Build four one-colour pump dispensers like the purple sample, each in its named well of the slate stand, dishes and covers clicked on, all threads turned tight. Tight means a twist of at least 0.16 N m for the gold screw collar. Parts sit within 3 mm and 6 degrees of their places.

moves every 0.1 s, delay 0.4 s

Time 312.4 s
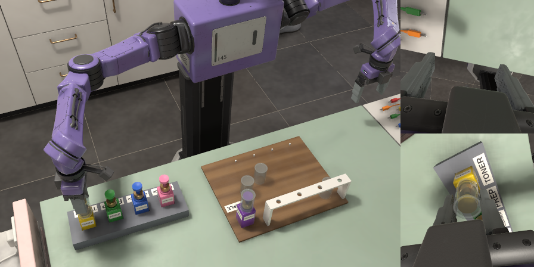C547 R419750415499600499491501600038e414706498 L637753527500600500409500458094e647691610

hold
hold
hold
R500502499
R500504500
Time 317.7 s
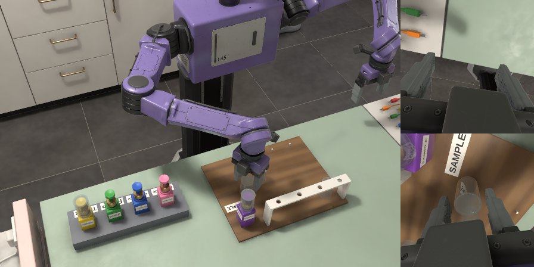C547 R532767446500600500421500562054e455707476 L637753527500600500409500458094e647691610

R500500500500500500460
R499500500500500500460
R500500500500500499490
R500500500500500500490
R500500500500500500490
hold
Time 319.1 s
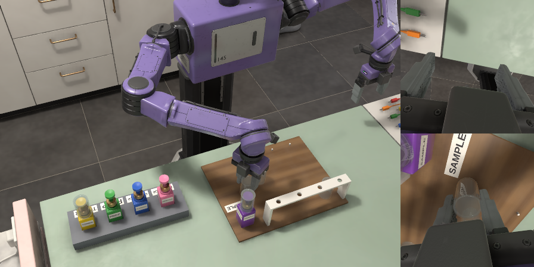C547 R533768446500600500421500562038e455708476 L637753527500600500409500458094e647691610

R466457491500501500500
R457452489
R451451488e468484513
R448451488e468487514
R445454487
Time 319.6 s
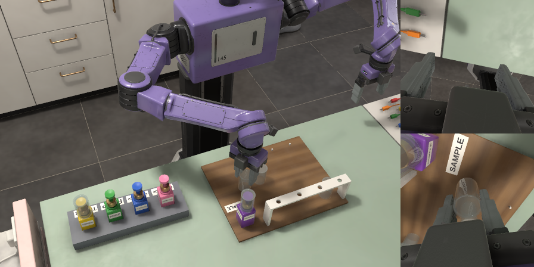C547 R530758445500600500421500562038e452704477 L637753527500600500409500458094e647691610

R441460485
R437467484500501501500
R433476483e468499518
R431483483e468506518
R429490483e470510517
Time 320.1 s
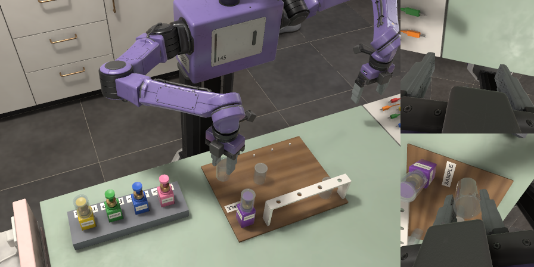C547 R512740440501600500422501562038e440698482 L637752527500600500409500458094e647691610

R429495482
R428499482500501501500
R428500482
R428501482
R429501482500501500500
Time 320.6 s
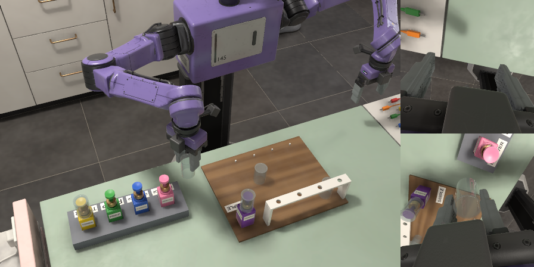C547 R489730435500600499422501563038e427697489 L637753527500600500409500458094e647691610

R430504483
R433506484e489510508
R444509487
R456511490500501501500
R474509494
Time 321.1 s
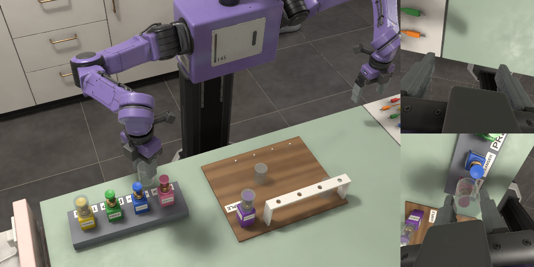C547 R459730427500600499423501564038e418701495 L637752527500600500409500458094e647691610

R487505497
R496502499
hold
hold
hold
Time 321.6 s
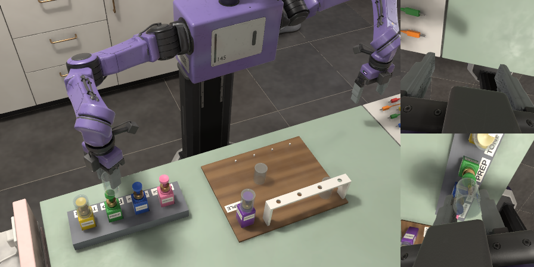C547 R438733422500600500424500565038e415704498 L637752527500600500409500458094e647691610

R500504500
R500507500
R500513500
R500517500
R499523500
R499528500500500499500
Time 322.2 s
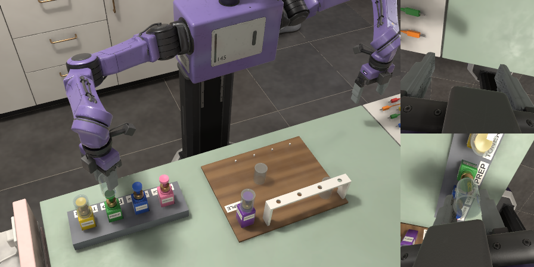C547 R437734421500600500424500565038e414704498 L637752527500600500409500458094e647691610

R500528500
R500525500
R500520500
R500516500
R500513500
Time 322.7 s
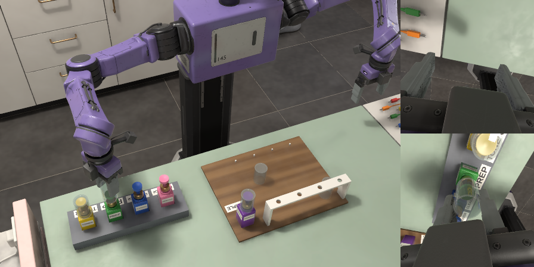C547 R437741421500600500424500565038e413706499 L637752527500600500409500458094e647691610

R500512500
R500511500
R500511500
hold
hold
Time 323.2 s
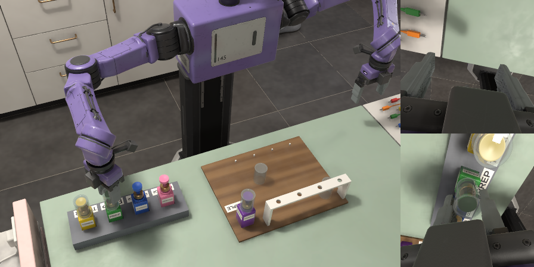C547 R437749421501600500424501565038e412708500 L637752527500600500409500458094e647691610

R500503499
R500497499
R500495499
hold
hold
hold
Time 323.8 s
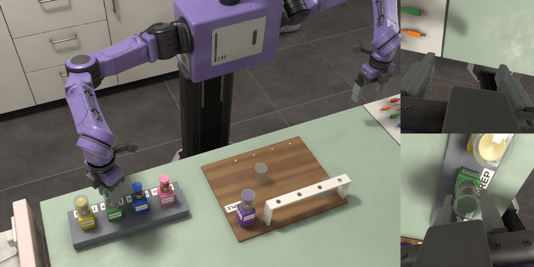C547 R437750421500600499424501565038e412708500 L637753527500600500409500458094e647691610

hold
hold
R499502500
R500504500
hold
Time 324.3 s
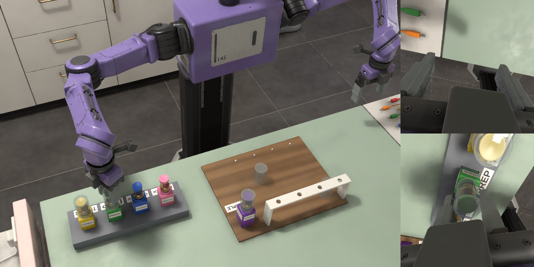C547 R437749421501600500424500565038e412708500 L637752527500600500409500458094e647691610

R500503500500500500513
R500501500
hold
hold
hold
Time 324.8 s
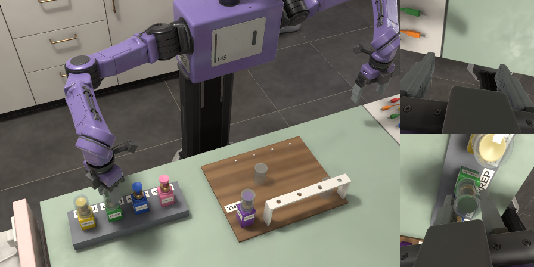C547 R437749421501600500424501565038e412708500 L637752527500600500409500458094e647691610

hold
R501488501
R504476502
R518468506500499500500
R534467512e506493494
R551476517500498501500e507495493
R562485521500497501503
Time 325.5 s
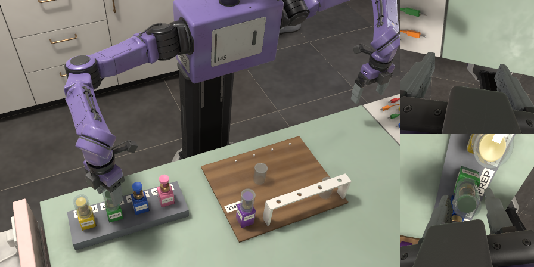C547 R437749421501600500424500565051e412708500 L637752527500600500409500458094e647691610

R568493523500496500500
R569497524
R570499525501497499500
R570500525501497500500e519492484
R571500525501496500500e523493481
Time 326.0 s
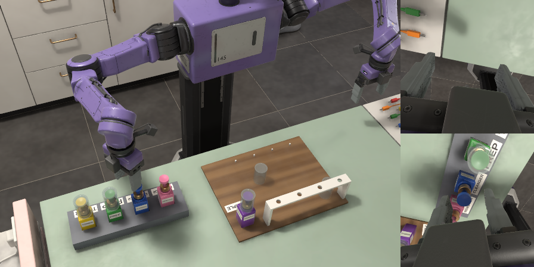C547 R450739426500600500423500563051e414705498 L637752527500600500409500458094e647691610

R571500524
R571502524500497500500
R570503524500497499500
R570507525500496499500e534492480
R569511524e537494480
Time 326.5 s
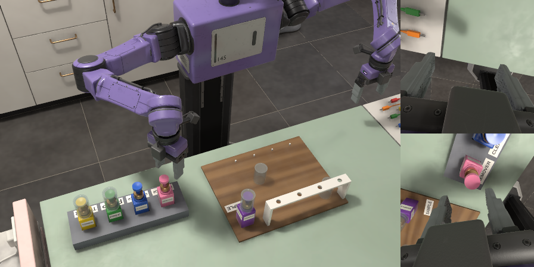C547 R480738436500600500420500559054e420702493 L637752527500600500409500458094e647691610

R568517524500497500500e540497480
R567521523500497500500e543499481
R566526523500496499500e545502482
R565528522e546505484
R562530521500497499500e546508486
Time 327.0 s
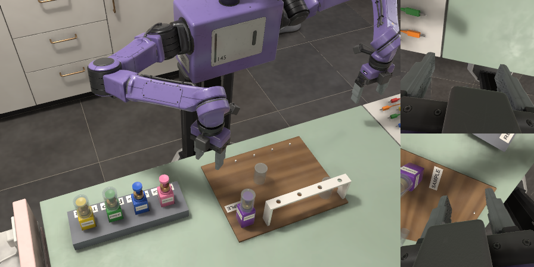C547 R507740445500600500417500556054e432699485 L637752527500600500409500458094e647691610

R558529519500497499500e546510488
R548525516
R536520512
R522512508499499499500
hold
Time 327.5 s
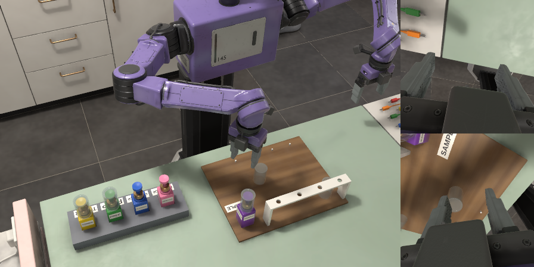C547 R532750454499600500415499553054e450699479 L637753527500600500409500458094e647691610

hold
hold
hold
hold
hold
